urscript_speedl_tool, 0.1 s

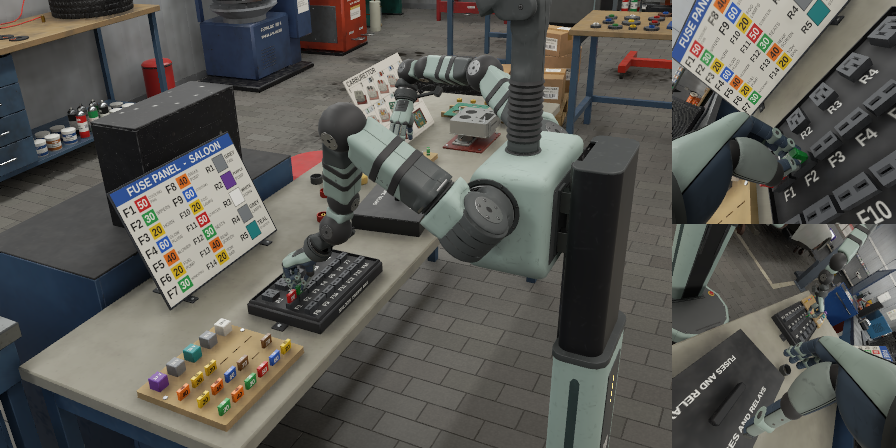R 147 724 1949, 0 100 0, -39 0 -92, 81, tips 13 -10 103, 18 89 104, 3 90 105, -11 90 102. L -140 874 1457, -6 100 3, 92 6 -39, 0, tips 11 -31 103, 21 -43 106, 5 -45 104, -9 -36 47. Base. Camera 920, -3 44 90, 100 6 0

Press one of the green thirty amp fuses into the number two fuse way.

speedl(in_tool([-0.004, -0.001, 0.003, 0.00, 0.00, 0.00]), a=5) # right
rq_move(0) # right
set_thumb([0.000, 0.000, 0.000]) # right
set_index([0.000, 0.000, 0.000]) # right
set_middle([0.000, 0.000, 0.000]) # right
set_ring([0.000, 0.000, 0.000]) # right
speedl(in_tool([-0.001, -0.005, -0.048, 0.00, 0.00, 0.00]), a=5) # left
rq_move(255) # left
set_thumb([-0.044, 0.220, 0.169]) # left
set_index([0.050, -0.133, 0.084]) # left
set_middle([0.012, -0.114, 0.084]) # left
set_ring([0.000, 0.000, 0.000]) # left
set_base([0.000, 0.000, 0.00])
